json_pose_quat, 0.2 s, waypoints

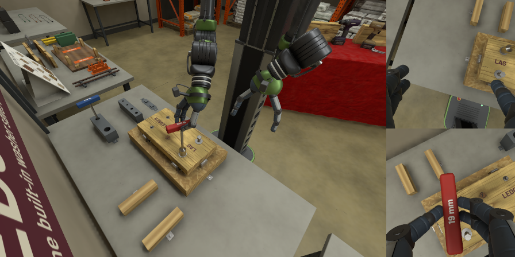R 557 108 1093, 41 -18 -89, -39 -92 0, 17, tips 0 -17 145, 12 17 147, -12 18 147. L 399 283 1135, 39 13 -91, 19 -98 -6, 120, tips 0 69 146, 12 -68 147, -12 -68 147. Base. Camera 834 429 1525, -49 -47 -73, -71 71 2
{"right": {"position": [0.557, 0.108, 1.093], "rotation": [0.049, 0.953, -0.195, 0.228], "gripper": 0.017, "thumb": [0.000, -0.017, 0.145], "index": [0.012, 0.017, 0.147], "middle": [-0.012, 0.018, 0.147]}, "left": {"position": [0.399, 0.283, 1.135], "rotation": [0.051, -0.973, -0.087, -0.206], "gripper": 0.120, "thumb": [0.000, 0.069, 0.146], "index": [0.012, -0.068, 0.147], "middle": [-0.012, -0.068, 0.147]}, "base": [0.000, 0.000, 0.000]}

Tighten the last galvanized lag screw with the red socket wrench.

{"right": {"position": [0.545, 0.108, 1.143], "rotation": [0.048, 0.953, -0.195, 0.228], "gripper": 0.003, "thumb": [0.000, -0.006, 0.141], "index": [0.012, 0.008, 0.144], "middle": [-0.012, 0.010, 0.144]}, "left": {"position": [0.399, 0.284, 1.136], "rotation": [0.050, -0.974, -0.085, -0.205], "gripper": 0.121, "thumb": [0.000, 0.070, 0.145]}}
